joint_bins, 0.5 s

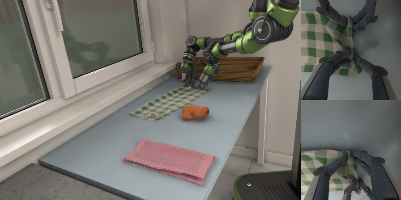R joints 36 -2 89 40 -83 93, 422 -384 797, 0 0 -100, -68 -73 0, 10, tips 0 -15 145, 12 11 146, -12 12 147. L joints -63 22 55 34 -48 83, 348 -329 800, 39 -23 -89, -67 -73 -11, 9, tips 0 15 145, 12 -8 147, -12 -15 146. Torso joints 709. Base. Camera 555 957 1231, 7 -93 -35, -99 -3 -12

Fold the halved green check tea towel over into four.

127 128 128 128 128 129 0 128 127 128 128 122 128 128 124 128 129 128 129 128 127 128 0 128 124 128 128 132 128 128 126 128 128 128 128 128
